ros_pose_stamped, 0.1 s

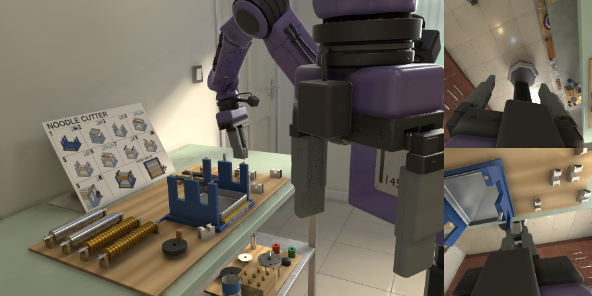R 153 -553 167, -13 20 -97, -85 -53 0, 19. L 462 158 317, 0 0 -100, 0 -100 0, 94. Base. Camera 673 349 456, -44 -86 -26, -89 46 -4
right_pose: {position: {x: 0.1532, y: -0.5533, z: 0.1666}, orientation: {x: -0.869, y: 0.481, z: 0.104, w: 0.055}}
right_gripper: {position: 0.0189}
left_pose: {position: {x: 0.4616, y: 0.1579, z: 0.3174}, orientation: {x: -1.000, y: -0.001, z: 0.000, w: 0.000}}
left_gripper: {position: 0.0940}
base: {forward: 0.0000, left: 0.0000, turn_left: 0.000}

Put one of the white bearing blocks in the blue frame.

right_pose: {position: {x: 0.1784, y: -0.5403, z: 0.1705}, orientation: {x: -0.868, y: 0.481, z: 0.105, w: 0.060}}
right_gripper: {position: 0.0003}
left_pose: {position: {x: 0.4612, y: 0.1576, z: 0.3175}, orientation: {x: -1.000, y: -0.001, z: 0.000, w: 0.000}}
